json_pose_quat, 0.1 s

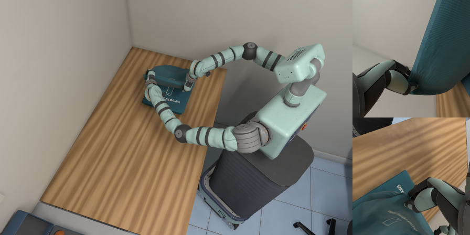R 539 78 992, 60 -35 -71, -30 73 -62, 3, tips 12 31 104, 18 47 105, 3 48 105. L 741 194 991, 71 -14 -69, -47 63 -62, 2, tips 14 -34 103, 19 -49 105, 3 -48 106. Base. Camera -65 803 2061, 37 -41 -83, -69 -72 5
{"right": {"position": [0.539, 0.078, 0.992], "rotation": [0.263, -0.250, 0.891, -0.272], "gripper": 0.003, "thumb": [0.012, 0.031, 0.104], "index": [0.018, 0.047, 0.105], "middle": [0.003, 0.048, 0.105]}, "left": {"position": [0.741, 0.194, 0.991], "rotation": [0.325, -0.365, 0.843, -0.226], "gripper": 0.002, "thumb": [0.014, -0.034, 0.103], "index": [0.019, -0.049, 0.105], "middle": [0.003, -0.048, 0.106]}, "base": [0.000, 0.000, 0.000]}

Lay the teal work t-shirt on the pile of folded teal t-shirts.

{"right": {"position": [0.538, 0.078, 0.986], "rotation": [0.264, -0.250, 0.891, -0.272], "gripper": 0.000, "thumb": [0.017, 0.062, 0.087], "index": [0.016, 0.026, 0.094], "middle": [0.004, 0.038, 0.100]}, "left": {"position": [0.741, 0.194, 0.986], "gripper": 0.000, "thumb": [0.017, -0.061, 0.088], "index": [0.016, -0.028, 0.095], "middle": [0.004, -0.037, 0.100]}}
